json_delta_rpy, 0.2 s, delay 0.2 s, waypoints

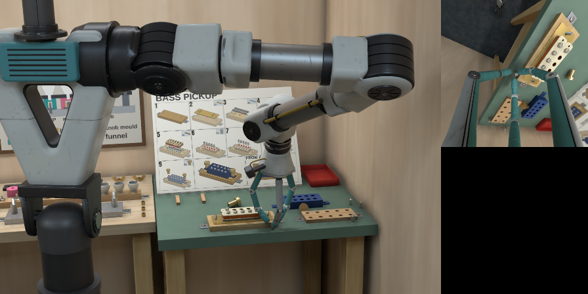R 394 -379 29, 25 7 -97, 94 24 26, 17, tips 0 -15 199, 13 7 199, -13 7 199. Base. Camera -1154 -473 653, 95 13 -27, 13 -99 -3

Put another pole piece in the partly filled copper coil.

{"arm": {"position": {"x": 3.2, "y": 0.7, "z": -12.3}, "rotation": {"roll": -0.3, "pitch": -0.1, "yaw": 0.2}, "thumb": {"thumb_x": 0.0, "thumb_y": 1.3, "thumb_z": 0.0}, "index": {"index_x": 0.0, "index_y": 0.1, "index_z": 0.0}, "middle": {"middle_x": 0.2, "middle_y": 0.0, "middle_z": -0.1}}, "base": {"forward": 0.0, "left": -0.6, "turn_left": 0.0}}
